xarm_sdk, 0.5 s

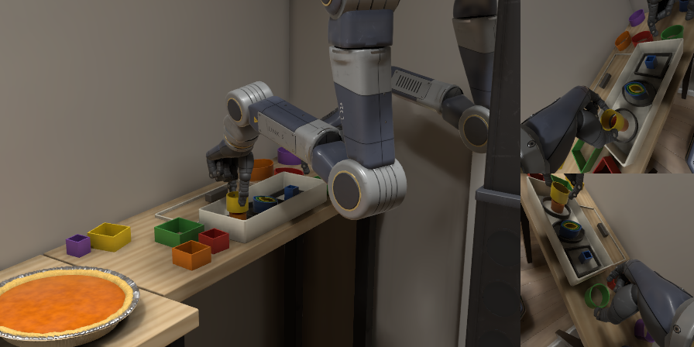R 400 -222 54, 0 0 -100, 84 54 0, 39, tips 15 10 124, 15 84 125, 6 44 74, -10 41 66, -21 39 59. L 420 66 73, 0 0 -100, -84 54 0, 24, tips 15 -20 124, 15 -72 126, 6 -45 62, -10 -42 56, -22 -42 51. Base. Camera -519 1290 611, 56 -77 -31, -81 -58 -1
right.set_servo_cartesian([400.5, -221.8, 54.2, 179.8, 0.0, 122.6])
right.set_gripper_position(346)
right.move_thumb(15.0, 9.7, 124.3)
right.move_index(14.6, 83.9, 125.5)
right.move_middle(6.5, 43.7, 74.4)
right.move_ring(-9.8, 40.8, 65.6)
right.move_little(-21.4, 39.1, 59.4)
left.set_servo_cartesian([420.0, 66.4, 72.6, -179.9, 0.1, -122.7])
left.set_gripper_position(208)
left.move_thumb(14.6, -20.2, 124.0)
left.move_index(15.0, -72.4, 125.5)
left.move_middle(6.5, -45.0, 62.4)
left.move_ring(-9.8, -41.9, 56.1)
left.move_little(-22.0, -41.8, 50.9)
base.move(0.0, 0.0, 0.0)

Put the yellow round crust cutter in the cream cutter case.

right.set_servo_cartesian([400.6, -222.0, 34.8, 179.8, 0.0, 122.6])
right.set_gripper_position(348)
right.move_thumb(15.1, 9.2, 124.3)
right.move_index(14.7, 84.3, 125.5)
right.move_middle(6.5, 43.8, 73.7)
right.move_ring(-9.9, 40.6, 65.3)
right.move_little(-21.1, 39.1, 59.6)
left.set_servo_cartesian([419.2, 66.2, 46.4, -179.8, 0.1, -122.7])
left.set_gripper_position(75)
left.move_thumb(15.2, -31.9, 122.0)
left.move_index(16.3, -61.5, 123.5)
left.move_middle(6.5, -45.0, 62.3)
left.move_ring(-10.2, -41.4, 56.8)
left.move_little(-21.4, -41.3, 51.2)
